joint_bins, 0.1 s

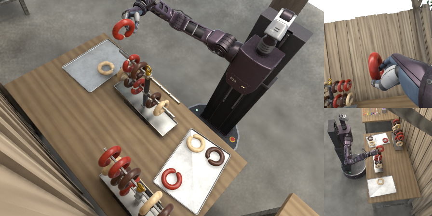R joints -19 75 63 93 113 -51 22, 433 -460 468, 63 66 -41, 76 -42 51, 10, tips 10 23 104, 13 55 105, 6 38 53, -8 36 47, -18 35 43. Torso joints 598. Base. Camera 966 109 1158, -44 -27 -86, -68 72 12

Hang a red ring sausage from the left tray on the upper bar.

128 128 128 128 128 128 128 0 128 128 128 128 128 128 128 128 128 128 128 128 128 128 128 128 128 116 128
